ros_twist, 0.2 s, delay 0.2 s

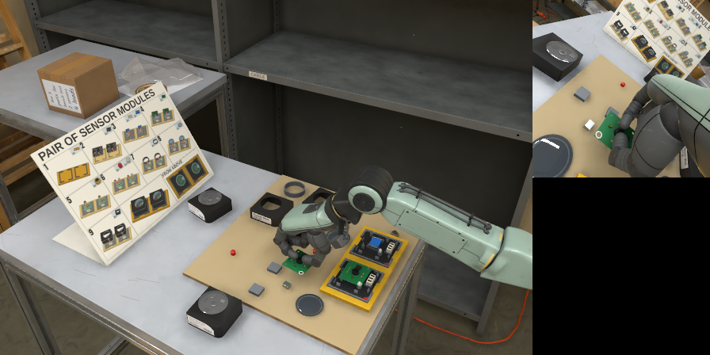R 640 -53 56, 4 -1 -100, 98 -21 4, 1, tips 22 41 129, 24 70 131, 8 53 78, -14 51 69. Base. Camera 416 696 829, 30 -76 -58, -94 -34 -3

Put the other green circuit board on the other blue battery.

twist: {linear: {x: -0.168, y: -0.157, z: -0.001}, angular: {x: 0.00, y: 0.00, z: 0.00}}
gripper: {position: 0.000}
thumb: {thumb_x: 0.000, thumb_y: 0.000, thumb_z: 0.000}
index: {index_x: 0.000, index_y: 0.000, index_z: 0.000}
middle: {middle_x: 0.000, middle_y: 0.000, middle_z: 0.000}
ring: {ring_x: 0.000, ring_y: 0.000, ring_z: 0.000}
cmd_vel: {linear: {x: 0.000, y: 0.000}, angular: {z: 0.00}}
